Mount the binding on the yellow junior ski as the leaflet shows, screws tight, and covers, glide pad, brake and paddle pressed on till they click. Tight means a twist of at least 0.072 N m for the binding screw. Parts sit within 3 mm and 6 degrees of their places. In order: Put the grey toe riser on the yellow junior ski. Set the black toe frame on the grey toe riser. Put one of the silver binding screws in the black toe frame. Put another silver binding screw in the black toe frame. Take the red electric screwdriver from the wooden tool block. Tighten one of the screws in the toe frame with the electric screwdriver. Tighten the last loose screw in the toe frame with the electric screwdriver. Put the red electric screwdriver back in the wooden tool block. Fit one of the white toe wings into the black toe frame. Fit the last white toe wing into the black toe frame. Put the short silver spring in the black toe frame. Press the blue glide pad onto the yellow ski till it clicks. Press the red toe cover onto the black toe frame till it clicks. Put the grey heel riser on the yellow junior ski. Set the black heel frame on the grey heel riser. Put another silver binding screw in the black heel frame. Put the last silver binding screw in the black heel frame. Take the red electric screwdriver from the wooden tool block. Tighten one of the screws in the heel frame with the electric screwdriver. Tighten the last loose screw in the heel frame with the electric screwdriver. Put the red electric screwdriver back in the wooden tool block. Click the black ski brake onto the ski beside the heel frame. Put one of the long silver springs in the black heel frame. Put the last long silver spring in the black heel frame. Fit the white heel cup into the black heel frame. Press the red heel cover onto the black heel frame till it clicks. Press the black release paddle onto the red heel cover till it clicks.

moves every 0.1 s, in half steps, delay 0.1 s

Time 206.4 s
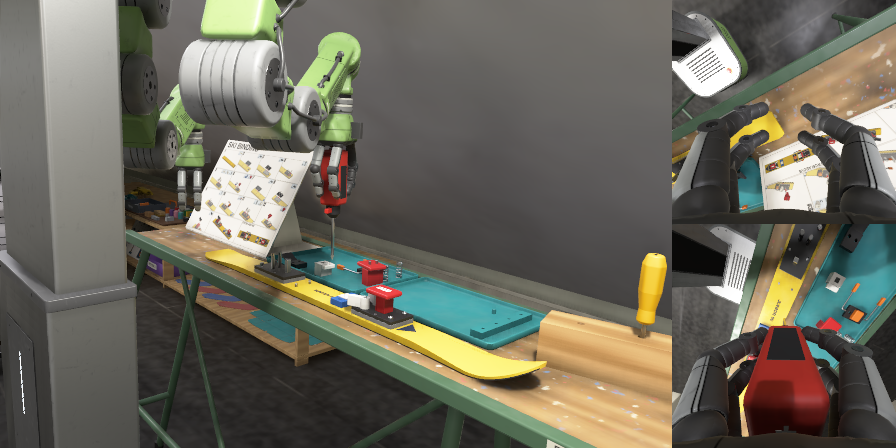C511 R497540541500600498541502591035t519476646i518527646m482526646r482475646e479504472 L412562613500600500481500598035t518526646i518475646m482474646r482525646e410520539

R392500577502494500500e473482558 Le500504502
R395502574504494501500e470480560
R402506569e469488557
R421514554504496503500 Le500492502
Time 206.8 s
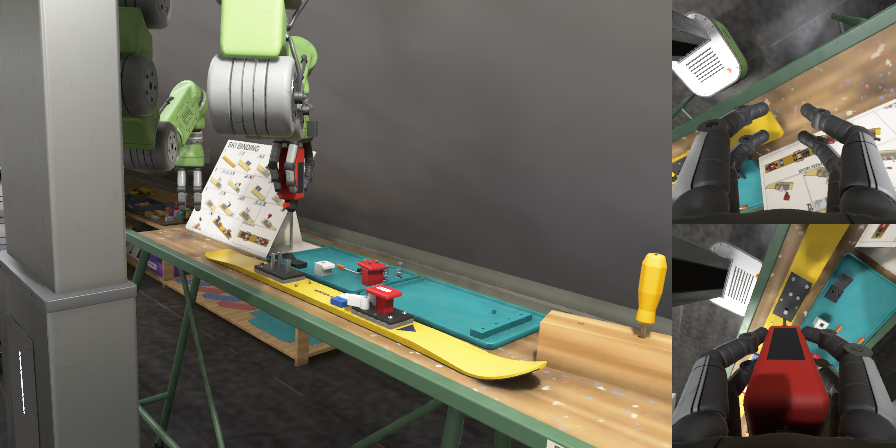C511 R476540557500600498536502593035t519476646i518527646m482526646r482475646e474500485 L412562613500600500481499598035t518526646i518475646m482474646r482525646e410521539

R442522538
R466526520
R482528509504498501500
R494516501
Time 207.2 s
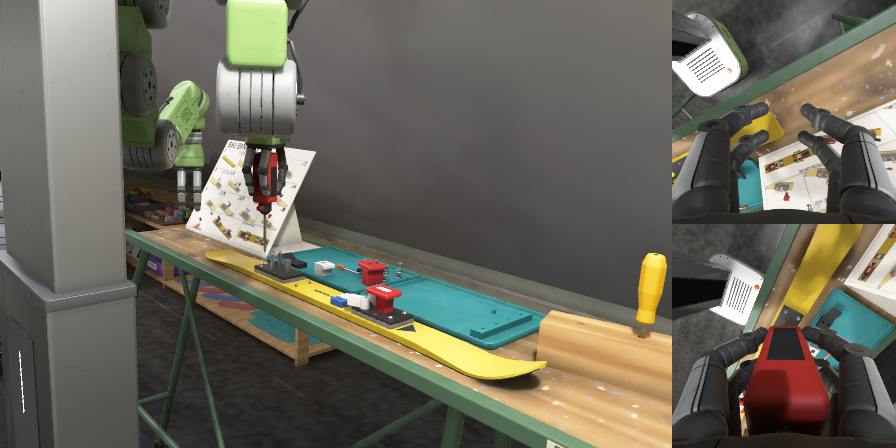C511 R463545567499600498535502594035t519476646i518527646m482526646r482475646e469501493 L412562613500600500481500598035t518526646i518475646m482474646r482525646e410520538

hold
R498496498
hold
R498498498
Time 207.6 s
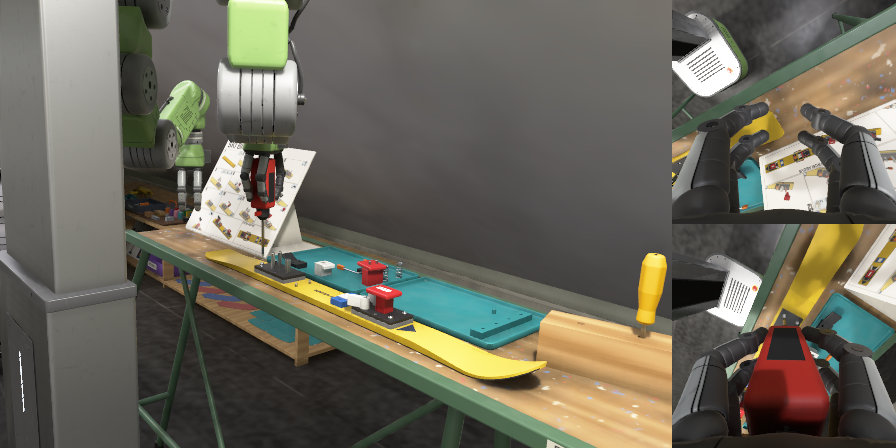C511 R462548567499600499534501594035t519476646i518527646m482526646r482475646e469503493 L412562613500600500481500598035t518526646i518475646m482474646r482525646e410520538

R499506496500500502500
R499512494501500504500
hold
R501502496
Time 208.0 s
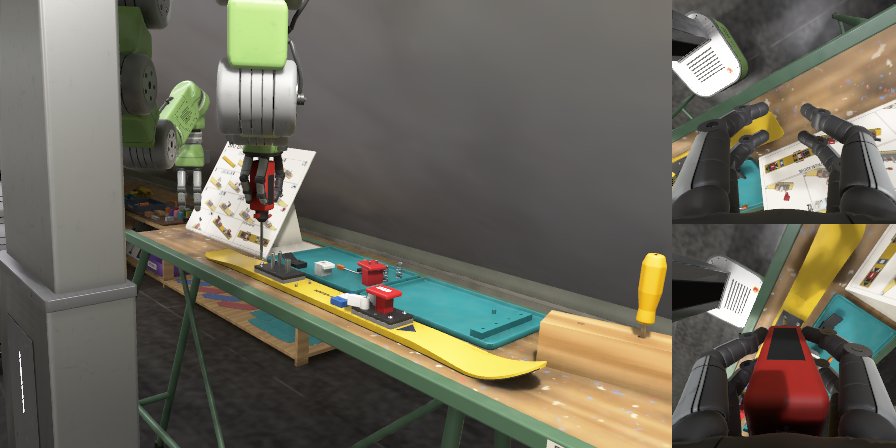C511 R462549567498600499534501594035t519476646i518527646m482526646r482475646e469504492 L412562613500600500481500598035t518526646i518475646m482474646r482525646e409520538

hold
hold
hold
hold
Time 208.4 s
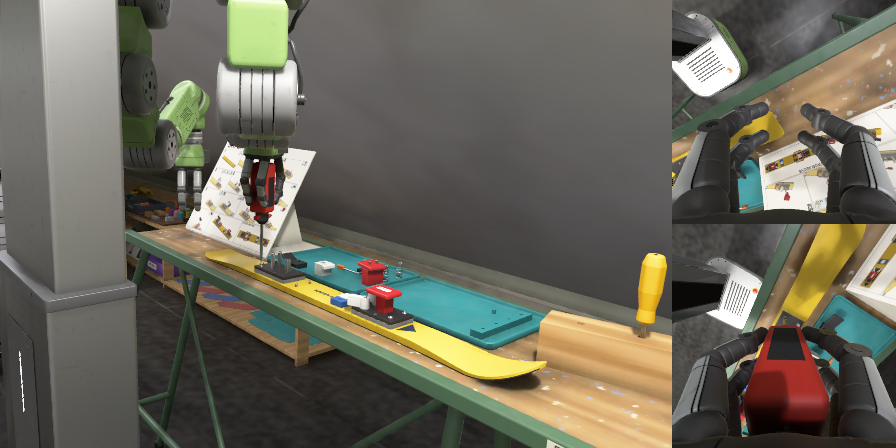C511 R462550567497600500534501594035t519476646i518527646m482526646r482475646e470505492 L412562613500600500481500598035t518526646i518475646m482474646r482525646e410520538

hold
R501496494
hold
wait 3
R498498498
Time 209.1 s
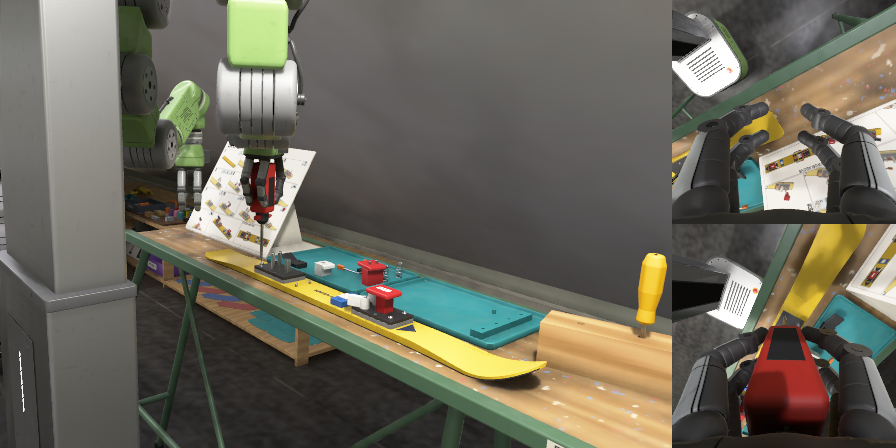C511 R462550567497600500534501594035t519476646i518527646m482526646r482475646e470505492 L412562613500600500481500598035t518526646i518475646m482474646r482525646e410520538

R498498498500502498500
R499500496
R499504496t499534483i501450470m501452470r501547472
R501506496
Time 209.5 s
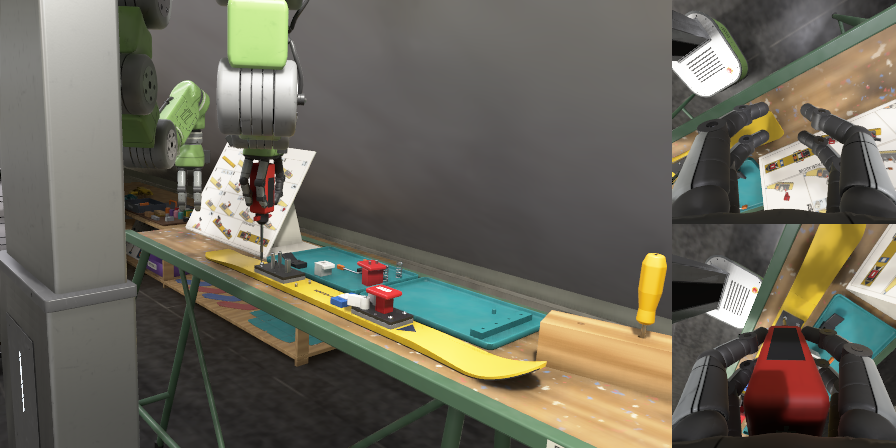C511 R462550567498600500534501594035t519476646i518527646m482526646r482475646e469505492 L412562613500600500481500598035t518526646i518475646m482474646r482525646e409520538

R500504498i501450470m501452471r501547472
R501504496
hold
R500496498
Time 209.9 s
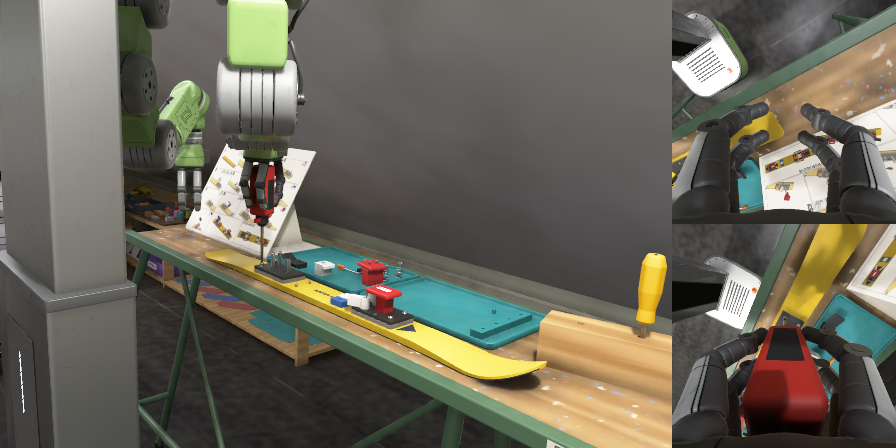C511 R462551567498600500534500594035t518476646i518527646m482526646r482475646e469506492 L412562613500600500481500598035t518526646i518475646m482474646r482525646e410520538

hold
hold
R499498496
hold
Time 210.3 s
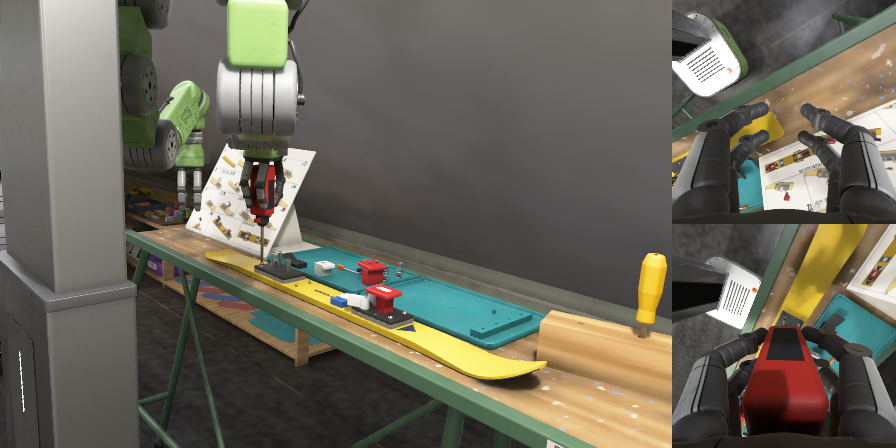C511 R462551567498600500534501594035t518476646i518527646m482526646r482475646e469505492 L412562613500600500481500598035t518526646i518475646m482474646r482525646e409520538

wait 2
R501502496
R501506496
R499510496
R499512496
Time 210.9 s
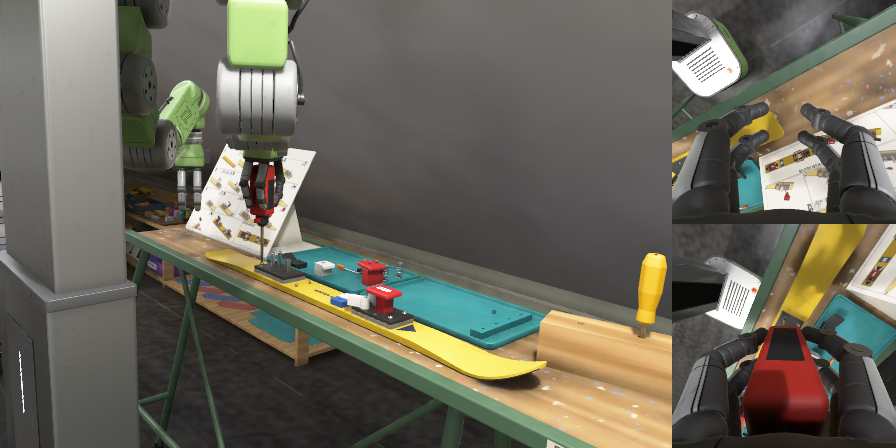C511 R462551567498600500534500594035t518476646i518527646m482526646r482475646e469506492 L412562613500600500481500598035t518526646i518475646m482474646r482525646e410520538

hold
R501514494
hold
hold
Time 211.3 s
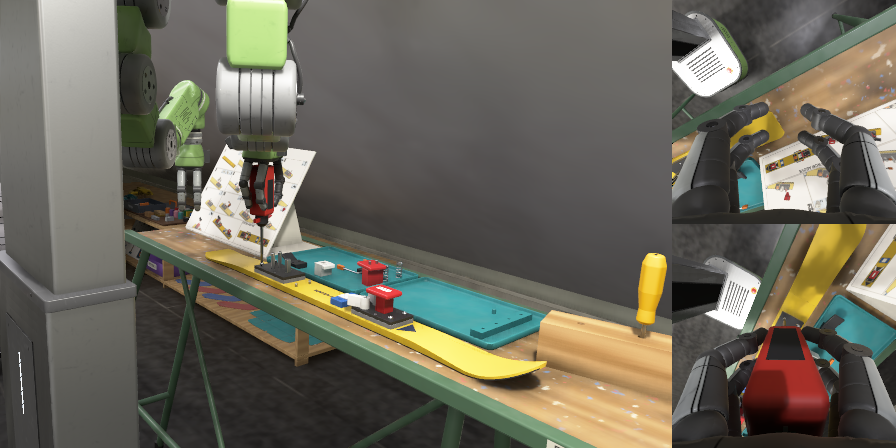C511 R462552567498600501534500594035t518476646i518527646m482526646r482475645e469506492 L412562613500600500481500598035t518526646i518475646m482474646r482525646e410520539

hold
R501514494
hold
hold
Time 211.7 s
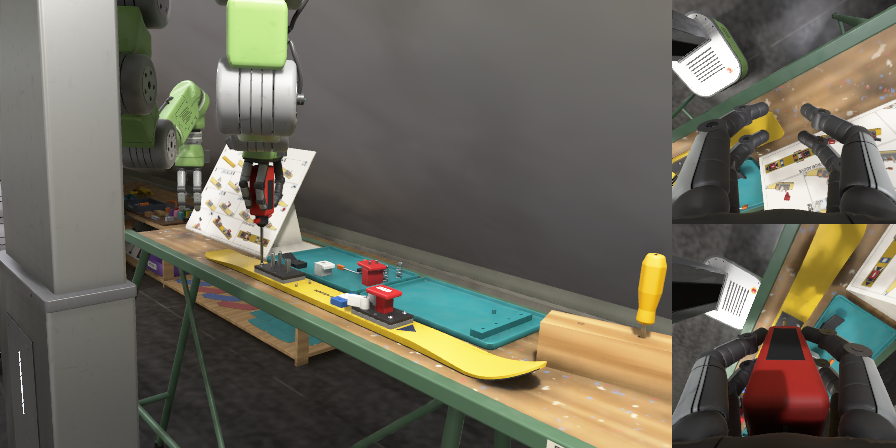C511 R462552567498600501534500594035t518476646i518527646m482526646r482475645e469506492 L412562613500600500481500598035t518526646i518475646m482474646r482525646e410520539

hold
hold
R501514494
hold
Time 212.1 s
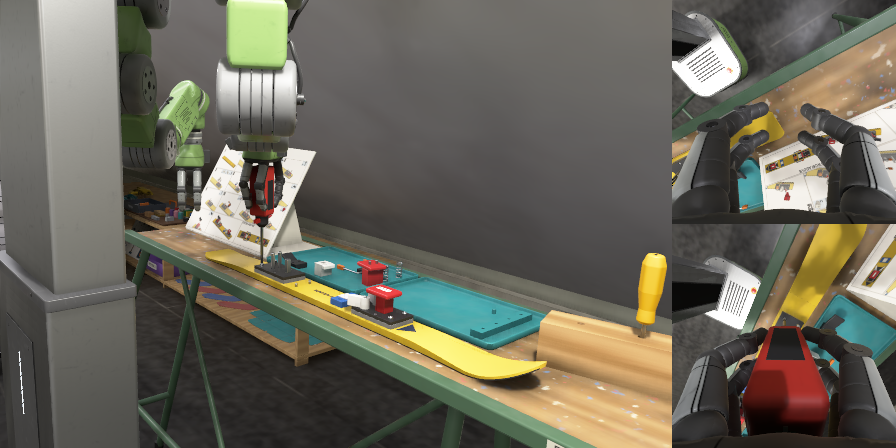C511 R462552567498600501534500594035t518476646i518527646m482526646r482475645e469506492 L412562613500600500481500598035t518526646i518475646m482474646r482525646e410520539

hold
hold
R501514496
hold
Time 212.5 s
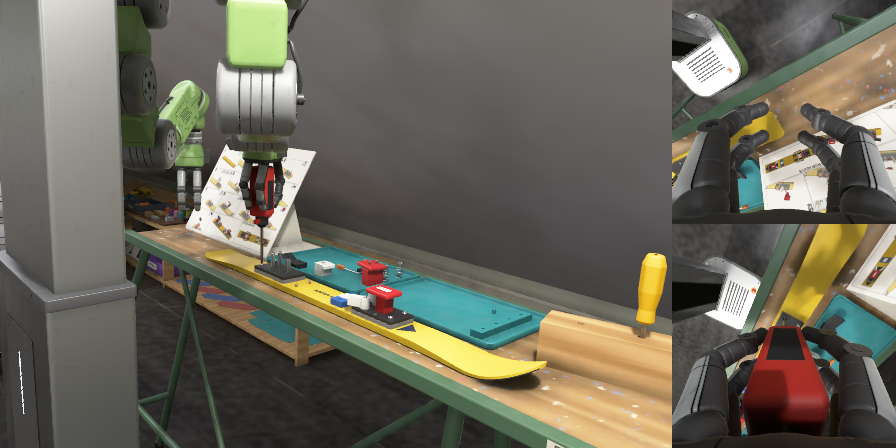C511 R462552567498600501534500594035t518476646i518527646m482526646r482475645e469506492 L412562613500600500481500598035t518526646i518475646m482474646r482525646e410520539

R501514494
hold
hold
R501514494
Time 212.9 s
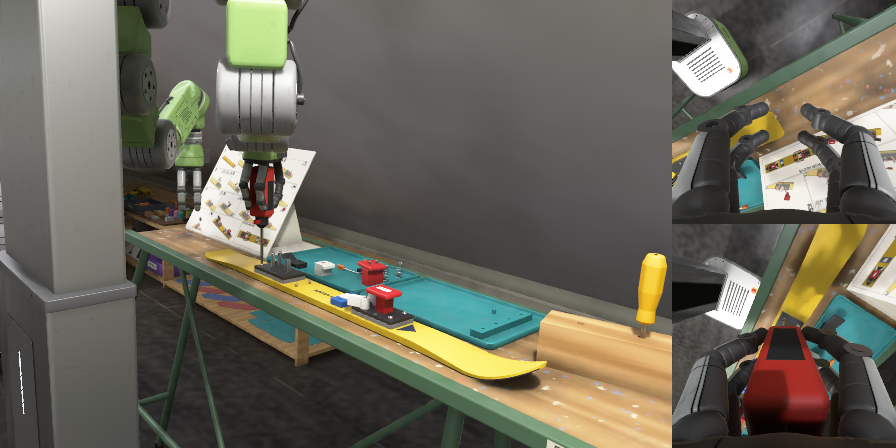C511 R462552567498600501534500594035t518476646i518527646m482526646r482475645e469506492 L412562613500600500481500598035t518526646i518475646m482474646r482525646e410520539

hold
hold
hold
R501514494
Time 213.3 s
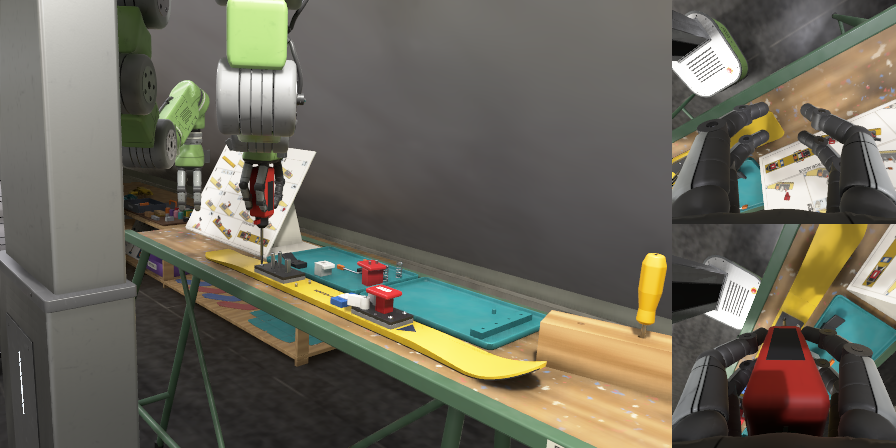C511 R462552567498600501534500594035t518476646i518527646m482526646r482475645e469506492 L412562613500600500481500598035t518526646i518475646m482474646r482525646e410520539

hold
R501514494500500500500i501450471m501452471r501547473
hold
hold
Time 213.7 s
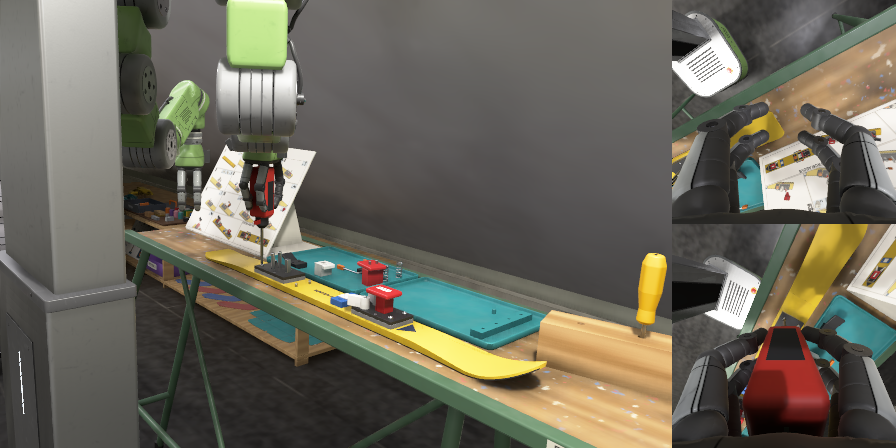C511 R462552567498600501534500594035t518476646i518527646m482526646r482475645e469506492 L412562613500600500481500598035t518526646i518475646m482474646r482525646e410520539

hold
hold
Rt501535483i501451471m501451471r501545474
hold
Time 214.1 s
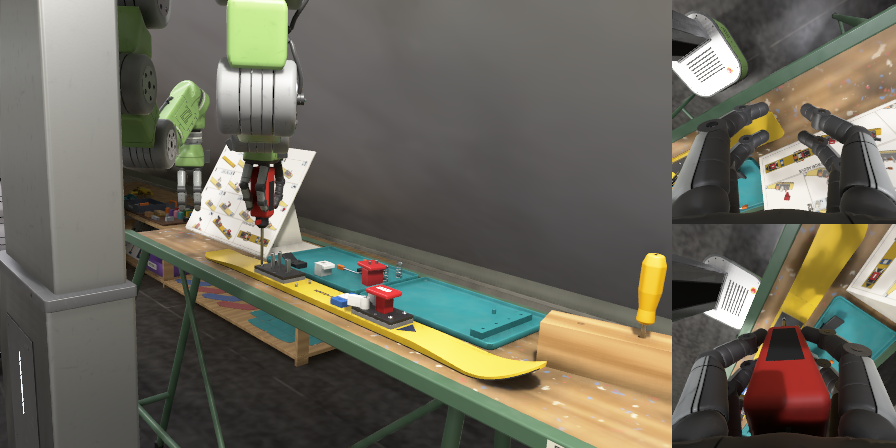C511 R462552567498600501533500594035t517476646i518526646m482527646r482477645e469506492 L412562613500600500481500598035t518526646i518475646m482474646r482525646e410520539

hold
R499504496498494500500i501451471m501450470r501544475
R500492498498486500500
R500488498500490498500
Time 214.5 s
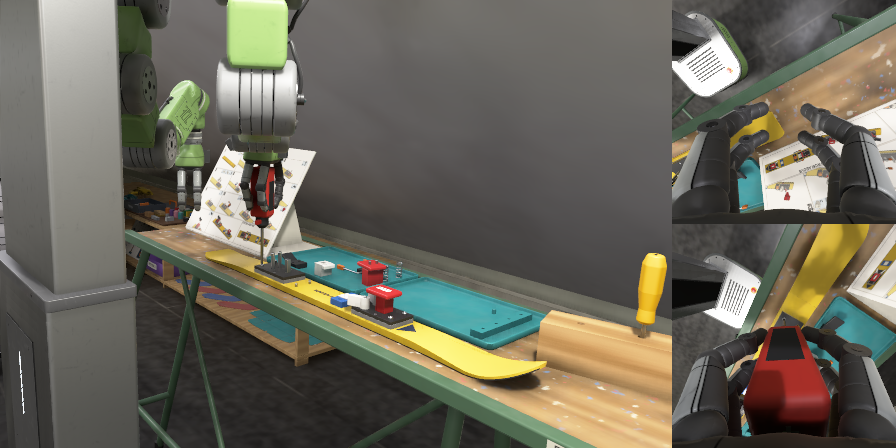C511 R462552567498600500530500595035t518476646i518526646m482527646r482476645e469506492 L412562613500600500481500598035t518526646i518475646m482474646r482525646e410520539

R500484498i501451471m501451470r501546473
R499478496
R499480494
R499482496
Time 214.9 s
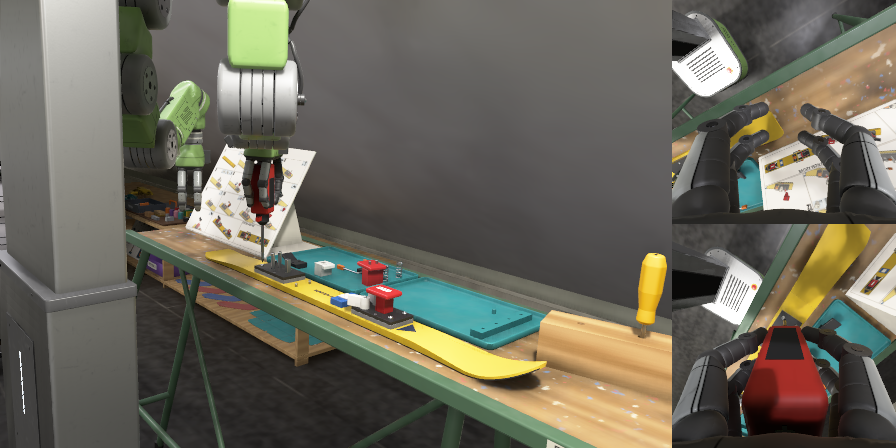C511 R462550568499600500526500597035t518476646i518527646m482526646r482475646e469505492 L412562613500600500481500598035t518526646i518475646m482474646r482525646e409520538

R500482498
hold
hold
hold
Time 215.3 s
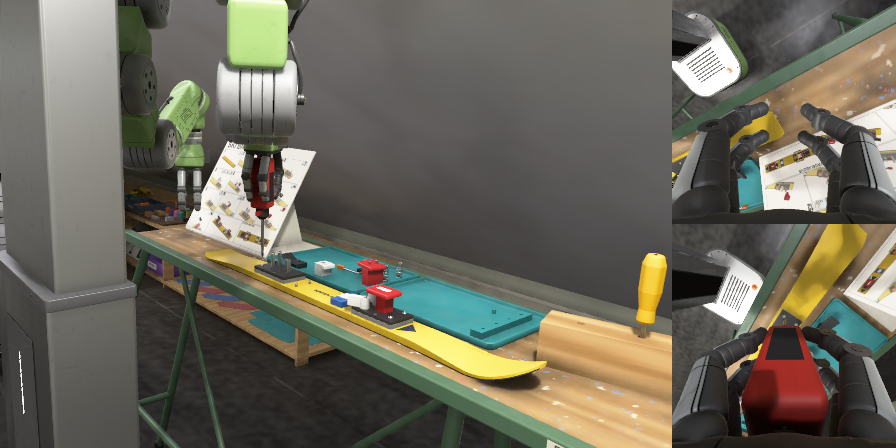C511 R462547567499600500526500597035t518476646i518527646m482526646r482475646e469503492 L412562613500600500481500598035t518526646i518475646m482474646r482525646e409520538

hold
R509496504500500502500
R520498512
R527500519
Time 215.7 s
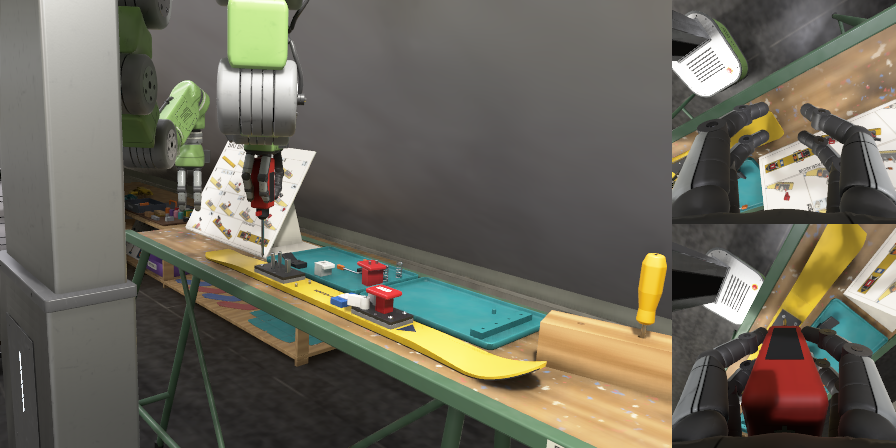C511 R463547568498600500526501597035t518476646i518527646m482526646r482475646e470503493 L412562613500600500481500598035t518526646i518475646m482474646r482525646e410520538

R527504519
R521506516500500502500
R515508509
R508506501
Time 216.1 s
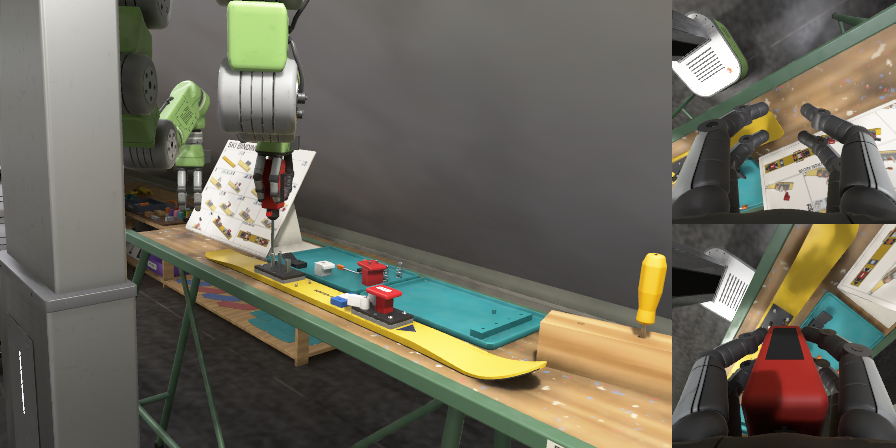C511 R468549572497600499526502597035t518476646i518527646m482526646r482475646e472502497 L412562613500600500481500598035t518526646i518475646m482474646r482525646e410520538

hold
R499496496
hold
hold
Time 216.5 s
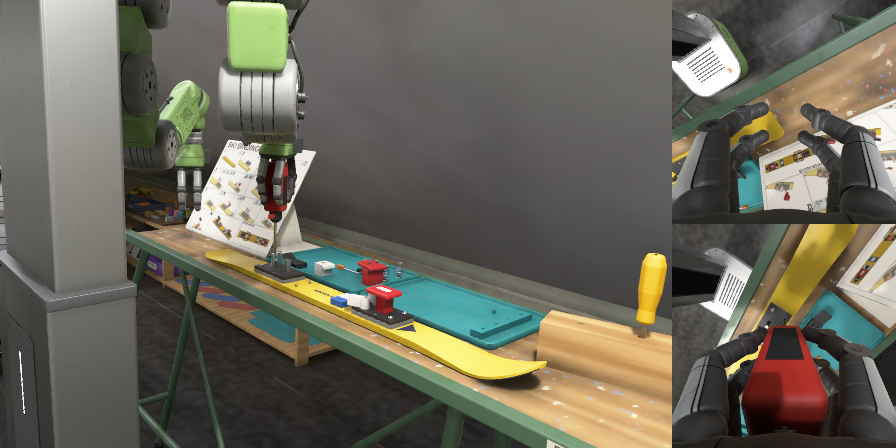C511 R469550573497600499526502597035t518476646i518527646m482526646r482475646e472503497 L412562613500600500481500598035t518526646i518475646m482474646r482525646e410520538

R500498498502500498500
R501500496
R499502496
R499502496
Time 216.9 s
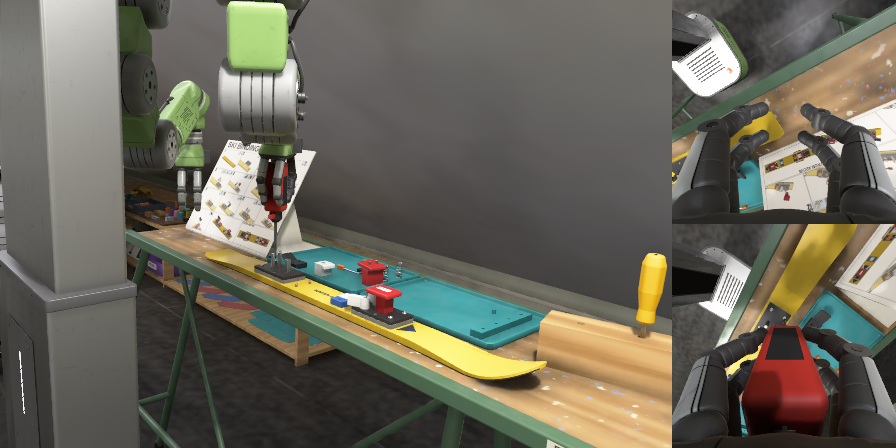C511 R469550573498600500526501597035t518476646i518527646m482526646r482475646e472503497 L412562613500600500481500598035t518526646i518475646m482474646r482525646e410520538

R501504496
R501504496
R501496496
hold
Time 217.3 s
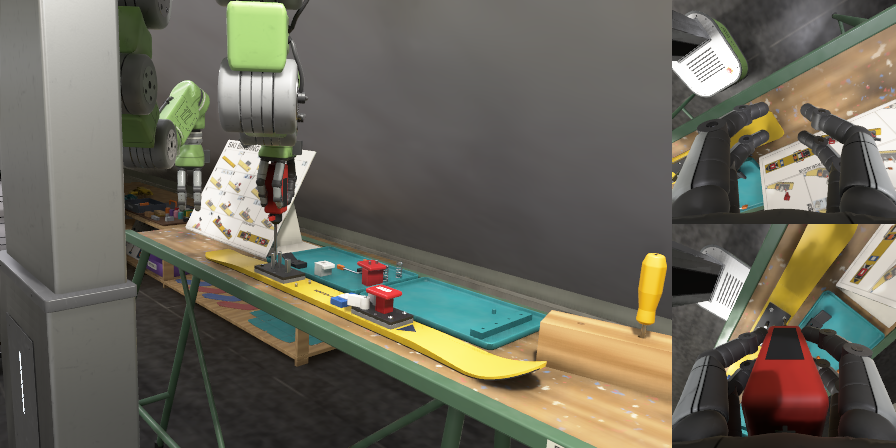C511 R469551573498600500526500597035t518476646i518527646m482526645r482475646e472504497 L412562613500600500481500598035t518526646i518475646m482474646r482525646e410520538

hold
R498498498
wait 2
Ri501451471m501451471r501547473
R500500498
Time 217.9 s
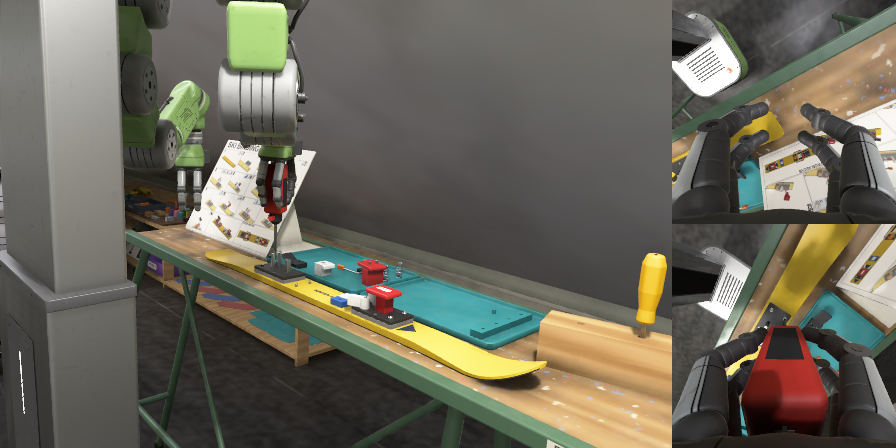C511 R469551573498600500526500597035t518476646i518527646m482526645r482475646e472504497 L412562613500600500481500598035t518526646i518475646m482474646r482525646e410520538

R500506498
R501510496
hold
R501512496
hold
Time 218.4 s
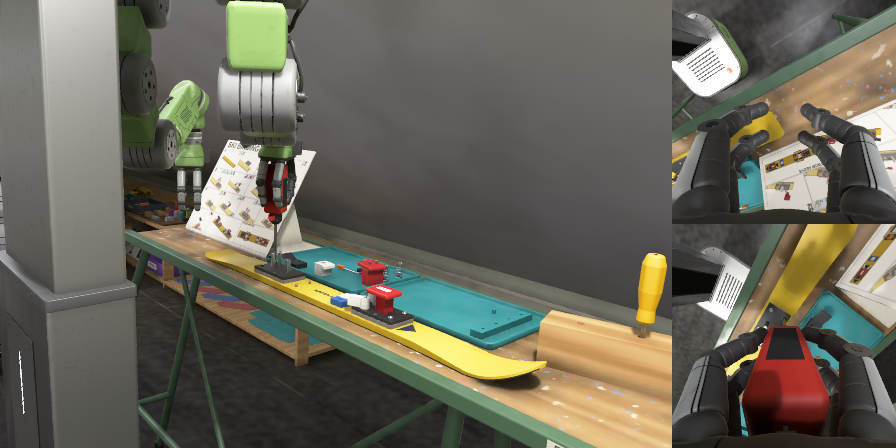C511 R469551573498600500526500597035t518476646i518527646m482526645r482475645e472504497 L412562613500600500481500598035t518526646i518475646m482474646r482525646e410520538

hold
R499514494
Ri501451471m501451471r501547473
R501512494i501451471m501451471r501547473
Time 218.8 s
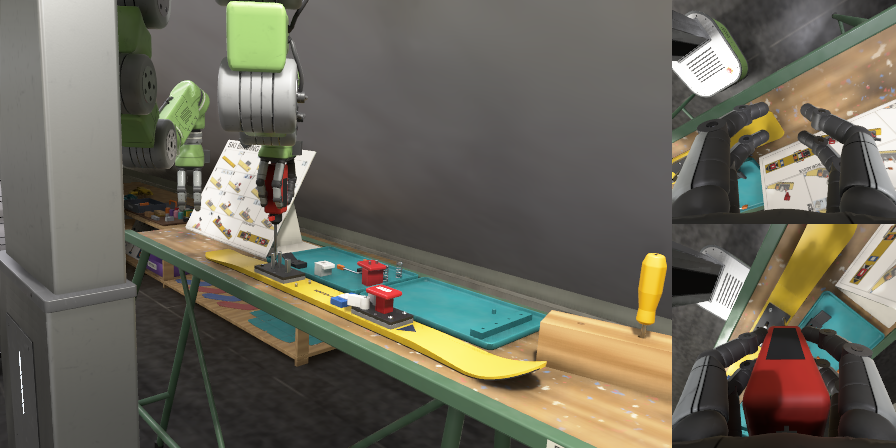C511 R469551573498600500526500597035t518476646i518527646m482526645r482475645e472504497 L412562613500600500481500598035t518526646i518475646m482474646r482525646e410520539

Ri501451471m501451471r501547473
Ri501451471m501451471r501547473
Ri501451471m501451471r501547473
R499512494i501451471m501451471r501547473
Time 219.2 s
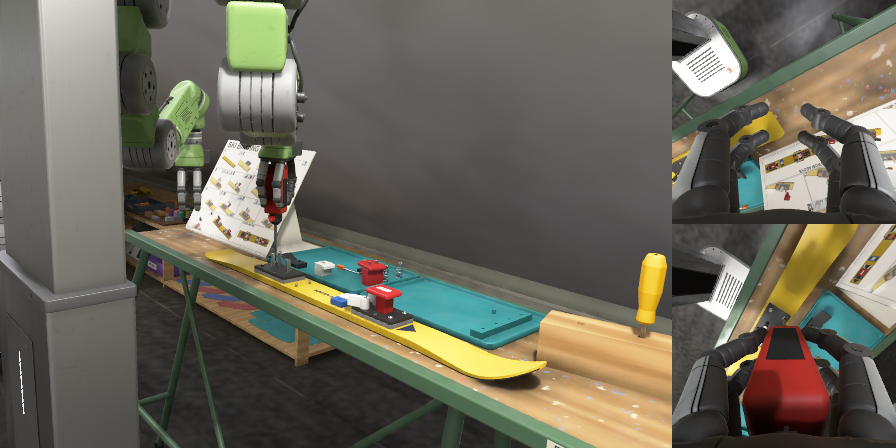C511 R469551573498600500526500597035t518476646i518527646m482526645r482475645e472504497 L412562613500600500481500598035t518526646i518475646m482474646r482525646e410520539

Ri501451471m501451471r501547473
R499514494i501451471m501451471r501547473
Ri501451471m501451471r501547473
Ri501451471m501451471r501547473
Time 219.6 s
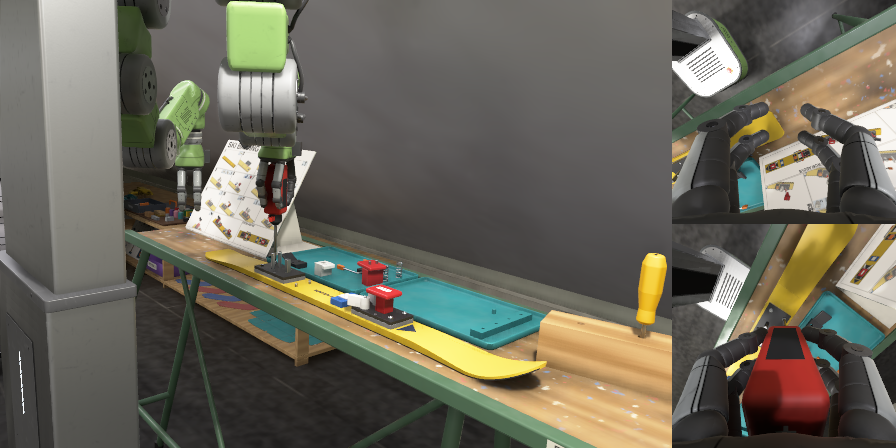C511 R469552573498600500526500597035t518476646i518527646m482526645r482475645e472504497 L412562613500600500481500598035t518526646i518475646m482474646r482525646e410520539

R501512496i501451471m501451471r501547473
Ri501451471m501451471r501547473
R501514494i501451471m501451471r501547473
Ri501451471m501451471r501547473
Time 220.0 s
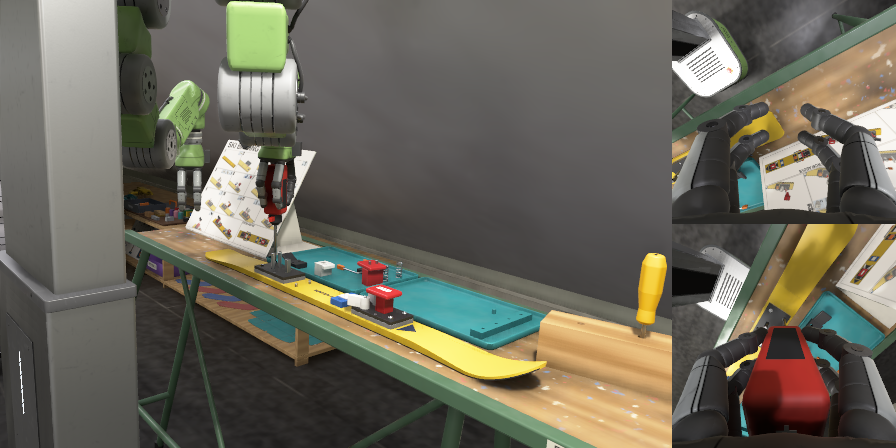C511 R469552573498600500526500597035t518476646i518527646m482526645r482475645e472504497 L412562613500600500481500598035t518526646i518475646m482474646r482525646e410520539

R501512494i501451471m501451471r501547473
Ri501451471m501451471r501547473
Ri501451471m501451471r501547473
Ri501451471m501451471r501547473
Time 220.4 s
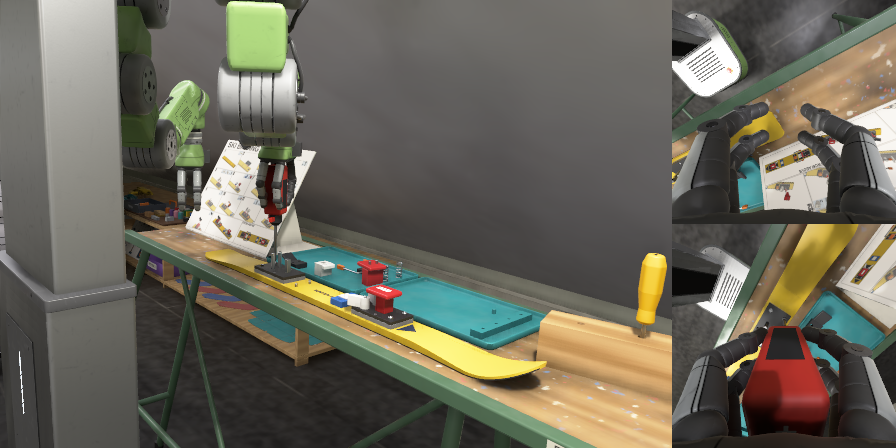C511 R469552573498600500526500597035t518476646i518527646m482526645r482475645e472504497 L412562613500600500481500598035t518526646i518475646m482474646r482525646e410520539

R499512494i501451471m501451471r501547473
Ri501451471m501451471r501547473
Ri501451471m501451471r501547473
R501512496i501451471m501451471r501547473
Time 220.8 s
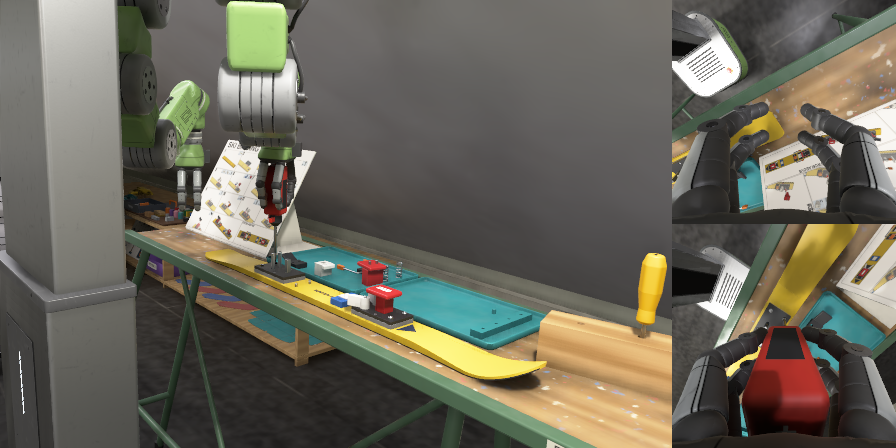C511 R469552573498600500526500597035t518476646i518527646m482526645r482475645e472504497 L412562613500600500481500598035t518526646i518475646m482474646r482525646e410520539

Ri501451471m501451471r501547473
Ri501451471m501451471r502547473
R501514494i501451471m501451471r502547473
Ri501451471m501451471r502547473
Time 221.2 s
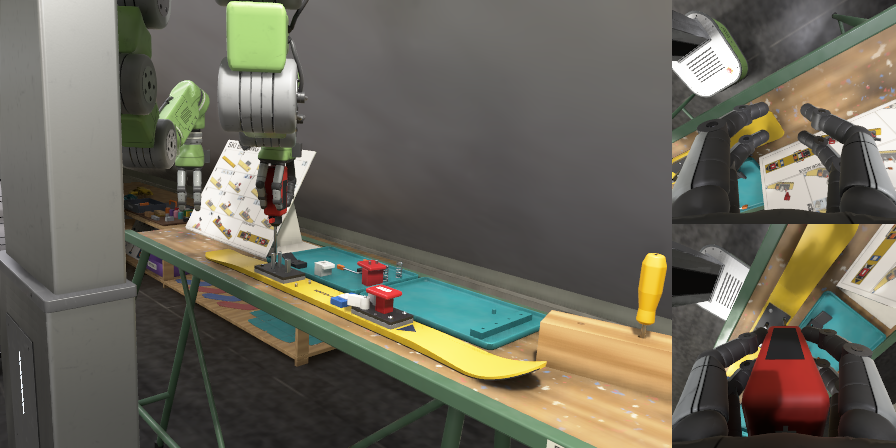C511 R469552573498600500526500597035t518476646i518527646m482526645r482475645e472504497 L412562613500600500481500598035t518526646i518475646m482474646r482525646e410520539

Ri501451471m501451471r502546473
Rt500534484i502450471m501451471r502546473
Ri502451471m502451471r502546473
Ri502451471m502451471r502546474
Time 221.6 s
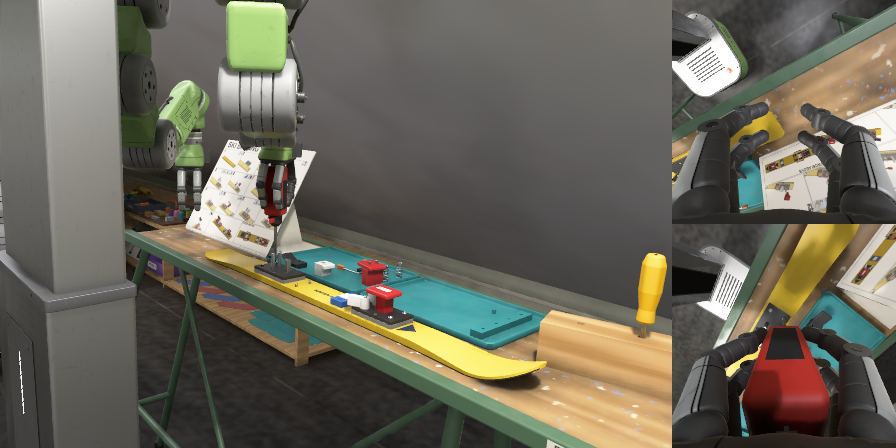C511 R469552573498600500525500597035t518476646i518526646m482526645r482476645e472504497 L412562613500600500481500598035t518526646i518475646m482474646r482525646e410520539

Ri502451471m502451471r502546474
Ri502451471m502451471r502546474
Ri502451471m502451471r502545474
Ri502451471m501451471r502545474
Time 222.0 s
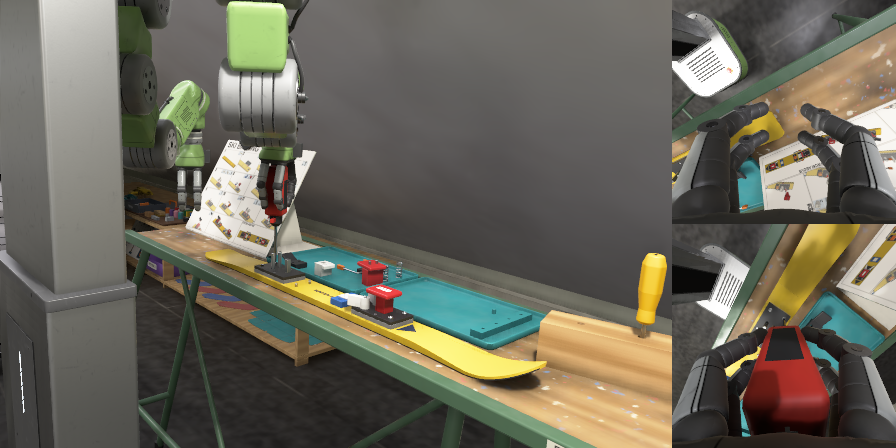C511 R469552573497600500524500597035t518475646i518526646m482527646r482476645e472504497 L412562613500600500481500598035t518526646i518475646m482474646r482525646e410520539

Ri501451471m501451471r502545474
R499506496500498500500i501451471m501451471r502545474
R499494496500490500500i501451471m501451471r502545474
R500488498500490500500i501451471m501451471r502546474
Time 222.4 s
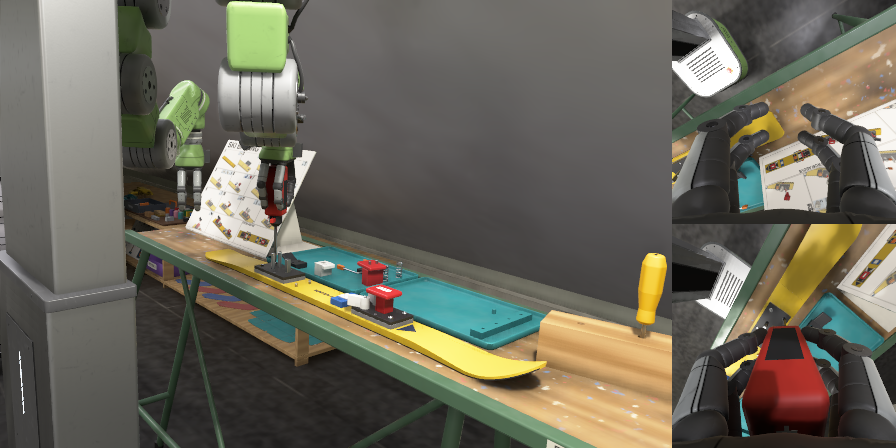C511 R469552573497600500521501598035t518476646i518526646m482526646r482476645e472504497 L412562613500600500481500598035t518526646i518475646m482474646r482525646e410520539

R500486498i501451470m501451470r501546473
R498480498i501451471m501451471r502546473
R499482494i501451471m501451471r502546473
R499482496i501451471m501451471r502547473
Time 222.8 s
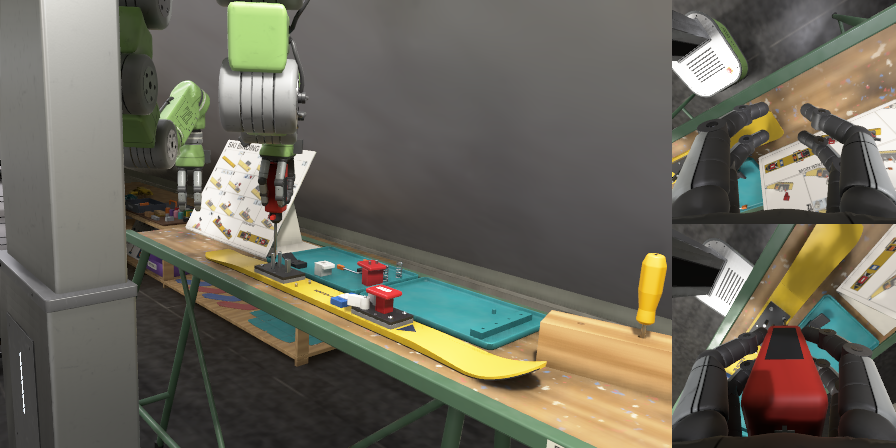C511 R469550573497600500518501598035t518476646i518526646m482526646r482475646e472503497 L412562613500600500481500598035t518526646i518475646m482474646r482525646e409520538

R501480496i501451471m501451471r502547473
R500484498i502451471m502451471r502547473
Ri502451471m502451471r502547473
Ri502451471m502451471r502547473
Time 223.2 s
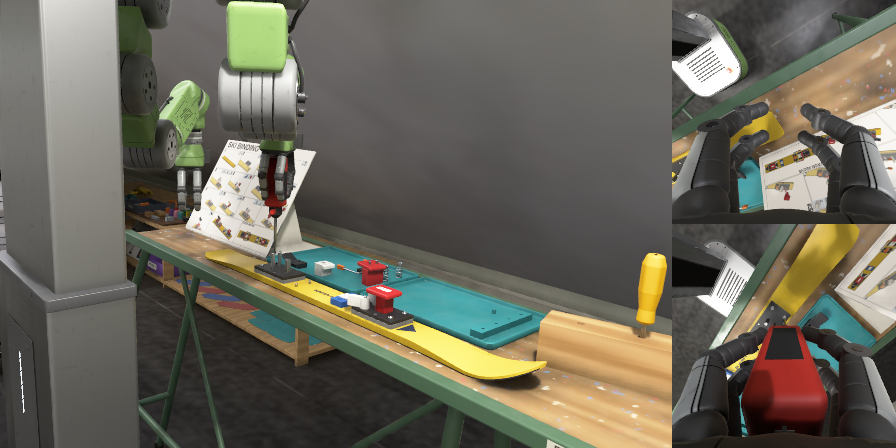C511 R469547573497600500518501598035t518476646i518526646m482526646r482475646e472501498 L412562613500600500481500598035t518526646i518475646m482474646r482525646e409520538

Ri502451471m502451471r502547473
Ri502451471m502451471r502547473 Lt500499500
R510494488i502451471m502451471r502547473
R525492476i502451471m502451471r502547473
R547492458500504500500i502451470m502451470r502547472
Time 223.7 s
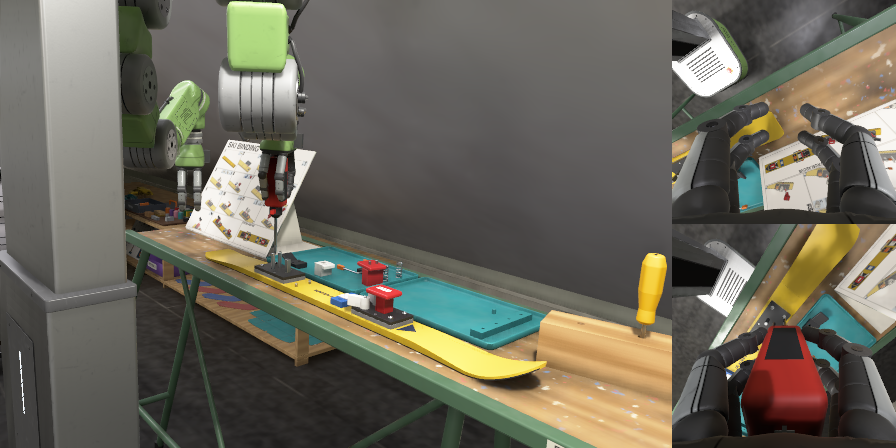C511 R470547573497600500518501598035t519476646i518526646m482526646r482475646e472502497 L412562613500600500481500598034t518525646i518475646m482474646r482525646e410520538

R568490442500506500500i502451470m502451470r502547472
R585488426500508500500i502451471m502451471r502547473
R597486417498510500500i502451471m502451471r502547473
R602486411498510500500i502451471m502451471r502547473e526492436 L511498494500504500500e500502502
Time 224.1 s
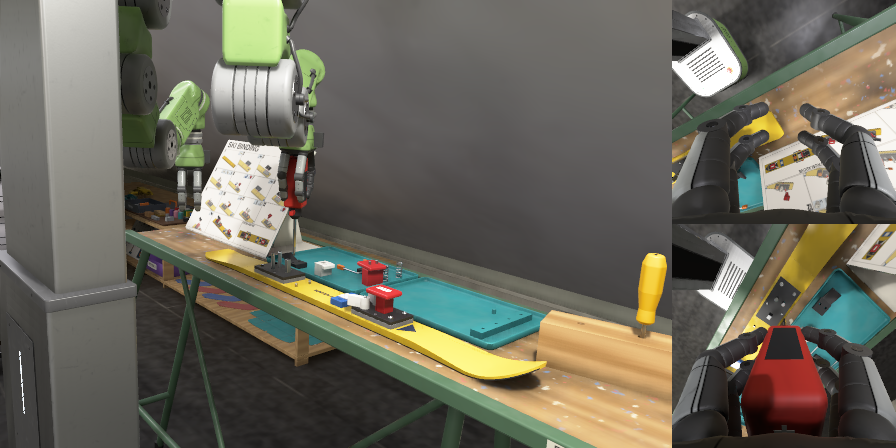C511 R483546562497600501522500598035t519476646i518526646m482526646r482475646e477504487 L412562613500600500481500598034t518525646i518475646m482474646r482525646e410520538

R604486412498510500500i502451470m502452470r502547472e515492464 L529498489500508502500e505500497
R604486414498510500500i502451470m502452470r502547472 L552498483501514504500
R604490414498510498500i502451471m502452471r502547473 L573500479501520504500
R606490412498510498500i502451471m502452471r502547473 L596502475499526504500
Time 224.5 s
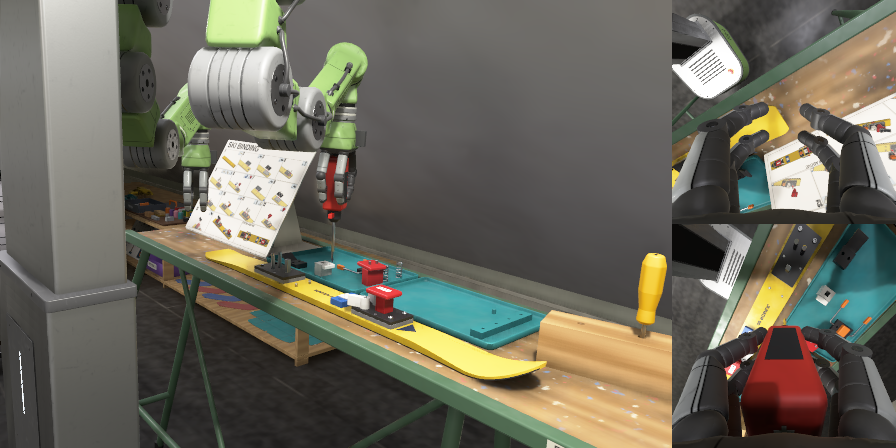C511 R504543545497600501529500596035t519476646i518526646m482526645r482475646e482504474 L418562612498600500486500599034t518525646i518475646m482474646r482525646e411520537

R605490410498510500500i502451471m502452471r502547473 L612504468499532506500
R605488410498510500500i502451470m502452471r502547472 L620506466501534506500
R604490412498510500500i502451470m502452471r502547472e524496480 L620506466501534504500
R604492412498510500500i502451471m502452471r502547472 L620508468501534504500
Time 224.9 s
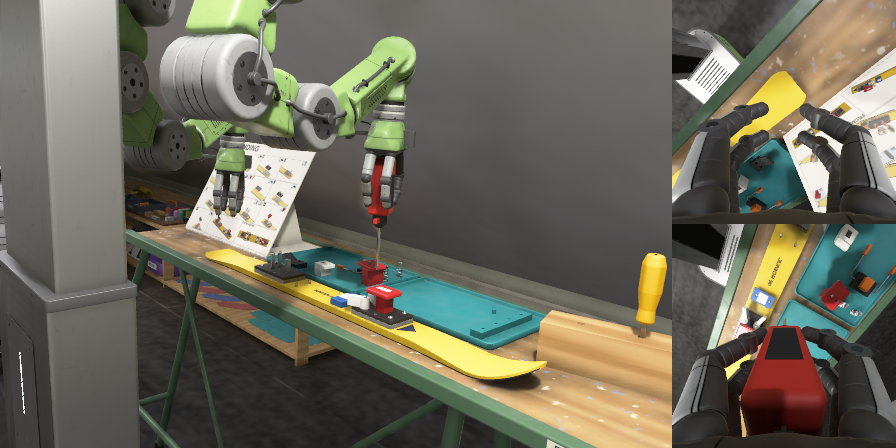C511 R526541527497600501536500593035t519476646i518526646m482526645r482475646e486502466 L440563606493600501508500600034t518525646i518475646m482474646r482525646e415520537

R604492414498510500500i502451471m502452471r502547472 L620510468501534504500
R604490414498510498500i502451471m502452471r502547472 L620512468501534504500
R604492412498510498500i502451471m502452471r502547472 L620514468501534504500
R604492412498508498500i502451471m502452471r502547472 L620516468502534502500
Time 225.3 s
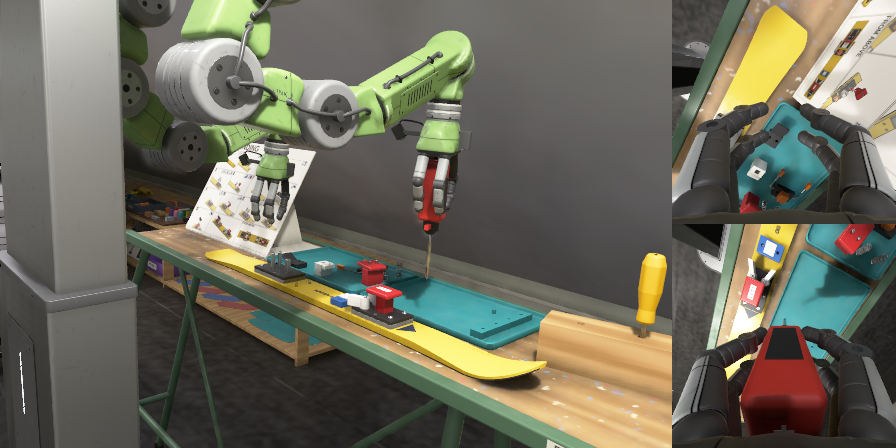C511 R548540509497600501542501591035t519476646i518526646m482526645r482475646e492501463 L465566600489599504532500595034t518525646i518475646m482474646r482525646e424520540

R604492412498510500500i502451471m502452471r502547472 L620516468504534503500
R604492412498510500500i502451471m502452471r502547472e561478491 L618518465504534503500
R604494412498510498500i502451471m502452471r502547472e567476488 L618520467504534503500e542496506
R602494413498510498500i502451471m502452471r502547472e540486493 L614522469504532503500e576480508
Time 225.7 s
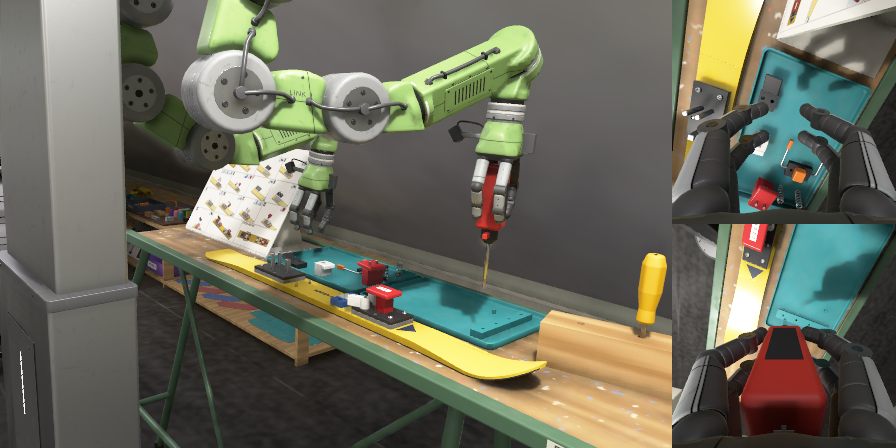C511 R569539491496600501548501588035t519476646i518526646m482526645r482475646e504498461 L491570593486599509554500584034t518525646i518475646m482474646r482525646e437519543

R597494417498510498500i502451471m502452471r502547472 L607520471504530503500
R585492428500508498500i502451471m502452471r502547472 L590516476504526501500
R568494444500506498500i502451471m502452471r502547472 L570514483502520498500
R546494460t499534484i502451471m502452471r502547472 L549510489502514498500
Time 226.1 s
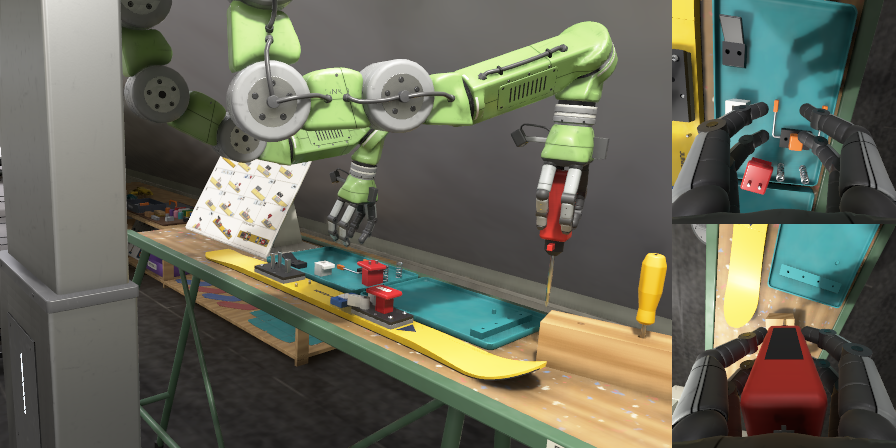C511 R590539475496600501554502584035t519476646i518526646m482526645r482475646e518494457 L513574587485598514571501570034t518525646i518475646m482474646r482525646e453515544

R530492471498502498500i502451471m502452471r502547472 L532506492502510498500
R515492483i502451471m502452471r502547472 L515504495500506498500
R503494493500502498500i502451470m502452471r502547472
Ri502451470m502451471r502547472 L498500502
